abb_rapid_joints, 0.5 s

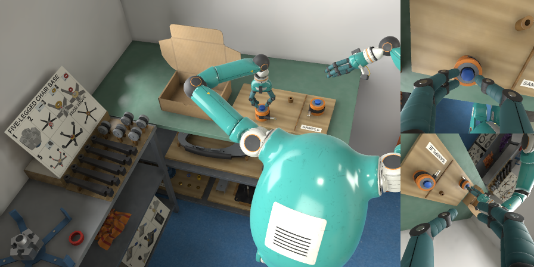R joints 119 50 -52 90 127 -71 -72, 473 81 293, -22 76 -61, -70 31 64, 36, tips 0 -27 146, 12 26 146, -12 26 147. L joints -11 111 49 120 -71 86 -32, 394 356 102, 0 -1 -100, 28 -96 1, 27, tips 0 23 145, 12 -22 146, -12 -22 146. Torso joints 340. Base. Camera -856 -173 1431, 55 39 -74, 46 -88 -12
T_ROB_R: MoveAbsJ [119.3,50.3,-51.7,89.9,127.1,-71.0,-71.6], vmax, fine, tool0;
T_ROB_R: g_MoveTo 36.5;
T_ROB_R: Set_thumb [0.0,-27.2,145.6];
T_ROB_R: Set_index [11.5,26.5,146.5];
T_ROB_R: Set_middle [-11.5,26.4,146.6];
T_ROB_L: MoveAbsJ [-11.0,111.3,49.1,120.3,-71.5,85.8,-31.7], vmax, fine, tool0;
T_ROB_L: g_MoveTo 27.4;
T_ROB_L: Set_thumb [0.0,22.6,145.0];
T_ROB_L: Set_index [11.5,-21.8,146.4];
T_ROB_L: Set_middle [-11.5,-21.9,146.4];
Set_torso [339.7];
Set_base [0.0,0.0,0.0];

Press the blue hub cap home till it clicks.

T_ROB_R: g_MoveTo 36.7;
T_ROB_R: Set_thumb [0.0,-27.3,145.6];
T_ROB_R: Set_index [11.5,26.3,146.5];
T_ROB_R: Set_middle [-11.5,26.8,146.5];
T_ROB_L: MoveAbsJ [-10.2,106.6,48.9,120.0,-73.6,89.0,-34.8], vmax, fine, tool0;
T_ROB_L: g_MoveTo 31.2;
T_ROB_L: Set_thumb [0.0,24.6,145.0];
T_ROB_L: Set_index [11.5,-23.4,146.4];
T_ROB_L: Set_middle [-11.5,-23.6,146.3];
